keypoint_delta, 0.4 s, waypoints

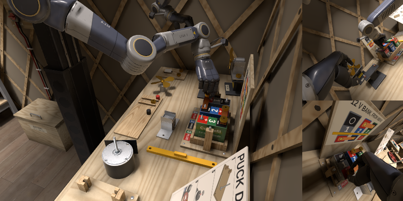R 207 440 662, 0 100 0, 21 0 -98, 10, tips 13 28 124, 16 62 125, 6 45 62, -10 42 56, -22 41 50. L 166 313 981, 36 85 -37, -59 52 61, 31, tips 15 -15 125, 15 -78 125, 6 -43 74, -10 -41 66, -22 -39 59. Base. Camera 574, -3 57 82, 100 5 0

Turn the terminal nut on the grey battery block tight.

R499500502509500488490500509t506514496i501490497m500500500r500501499l501499501 L500500500503498497498503502t500501500i500500500m500499499r500500499l500500499 B500500500
